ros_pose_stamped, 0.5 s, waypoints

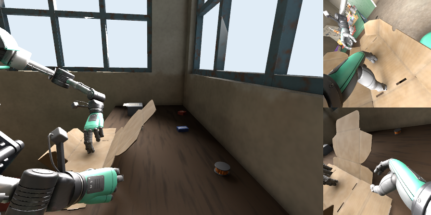R 589 -205 42, -28 75 -60, 96 26 -11, 40, tips 15 19 124, 24 74 125, 6 74 126, -10 40 66, -22 39 60. L 487 52 16, 12 0 -99, 1 100 0, 85, tips 15 3 125, 21 -99 125, 6 -96 125, -10 -40 65, -21 -39 58. Base. Camera 726 -611 360, 9 96 -25, 100 -8 2
right_pose: {position: {x: 0.5894, y: -0.2048, z: 0.0417}, orientation: {x: -0.562, y: -0.697, z: -0.229, w: 0.382}}
right_gripper: {position: 0.0398}
right_thumb: {thumb_x: 0.0152, thumb_y: 0.0193, thumb_z: 0.1243}
right_index: {index_x: 0.0236, index_y: 0.0738, index_z: 0.1253}
right_middle: {middle_x: 0.0064, middle_y: 0.0742, middle_z: 0.1256}
right_ring: {ring_x: -0.0097, ring_y: 0.0401, ring_z: 0.0662}
right_little: {little_x: -0.0215, little_y: 0.0393, little_z: 0.0596}
left_pose: {position: {x: 0.4873, y: 0.0522, z: 0.0163}, orientation: {x: 0.007, y: 0.998, z: -0.002, w: 0.059}}
left_gripper: {position: 0.0851}
left_thumb: {thumb_x: 0.0151, thumb_y: 0.0029, thumb_z: 0.1245}
left_index: {index_x: 0.0214, index_y: -0.0988, index_z: 0.1248}
left_middle: {middle_x: 0.0063, middle_y: -0.0957, middle_z: 0.1248}
left_ring: {ring_x: -0.0100, ring_y: -0.0405, ring_z: 0.0649}
left_little: {little_x: -0.0214, little_y: -0.0390, little_z: 0.0585}
base: {forward: 0.0000, left: 0.0000, turn_left: 0.000}

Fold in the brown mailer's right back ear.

right_pose: {position: {x: 0.5913, y: -0.1764, z: 0.0319}, orientation: {x: -0.567, y: -0.695, z: -0.224, w: 0.381}}
right_gripper: {position: 0.0399}
right_thumb: {thumb_x: 0.0146, thumb_y: 0.0188, thumb_z: 0.1243}
right_index: {index_x: 0.0236, index_y: 0.0739, index_z: 0.1251}
right_ring: {ring_x: -0.0097, ring_y: 0.0401, ring_z: 0.0654}
right_little: {little_x: -0.0214, little_y: 0.0393, little_z: 0.0597}
left_pose: {position: {x: 0.4851, y: 0.0548, z: 0.0059}, orientation: {x: 0.011, y: 0.998, z: 0.004, w: 0.058}}
left_gripper: {position: 0.0834}
left_thumb: {thumb_x: 0.0147, thumb_y: 0.0022, thumb_z: 0.1246}
left_index: {index_x: 0.0236, index_y: -0.0959, index_z: 0.1256}
left_middle: {middle_x: 0.0063, middle_y: -0.0954, middle_z: 0.1250}
left_ring: {ring_x: -0.0100, ring_y: -0.0405, ring_z: 0.0645}
left_little: {little_x: -0.0205, little_y: -0.0390, little_z: 0.0578}
base: {forward: -0.0001, left: -0.0001, turn_left: 0.000}
